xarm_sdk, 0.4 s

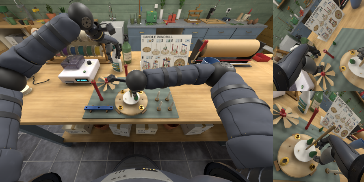R 471 -18 122, 4 3 -100, 97 -23 3, 29, tips 15 23 125, 24 67 126, 6 69 125, -10 41 61, -22 40 55. L 605 94 261, 0 0 -100, -86 50 0, 38, tips 15 -20 125, 24 -73 125, 6 -73 125, -10 -40 66, -21 -39 60. Base. Head -3 49. Camera 129 -4 522, 66 -3 -75, -5 -100 0
right.set_servo_cartesian([470.6, -18.2, 122.0, 178.3, -2.3, 76.7])
right.set_gripper_position(260)
right.move_thumb(15.1, 23.4, 124.9)
right.move_index(24.2, 67.0, 126.1)
right.move_middle(5.7, 68.7, 125.3)
right.move_ring(-9.6, 40.8, 61.3)
right.move_little(-21.7, 40.2, 55.0)
left.set_servo_cartesian([605.3, 94.4, 261.0, 179.8, -0.2, -120.2])
left.set_gripper_position(333)
left.move_thumb(14.9, -20.2, 124.5)
left.move_index(23.7, -73.0, 125.2)
left.move_middle(5.8, -72.6, 125.3)
left.move_ring(-9.7, -39.9, 66.1)
left.move_little(-21.3, -39.0, 59.7)
base.move(0.0, 0.0, 0.0)
head.move(-2.9, 48.6)

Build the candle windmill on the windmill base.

right.set_servo_cartesian([481.4, -67.7, 162.3, 178.7, -2.1, 73.1])
right.set_gripper_position(322)
right.move_thumb(15.1, 20.3, 124.0)
right.move_index(24.2, 72.4, 125.3)
right.move_middle(5.7, 71.9, 125.3)
right.move_ring(-9.6, 40.8, 64.3)
right.move_little(-21.7, 40.2, 58.0)
left.set_servo_cartesian([649.0, 18.4, 216.3, 180.2, 0.0, -121.2])
left.set_gripper_position(335)
left.move_thumb(14.7, -20.0, 124.5)
left.move_index(23.8, -72.3, 125.3)
left.move_middle(5.8, -72.7, 125.4)
left.move_ring(-9.7, -40.2, 65.6)
left.move_little(-21.5, -39.3, 59.3)
head.move(-3.0, 48.6)
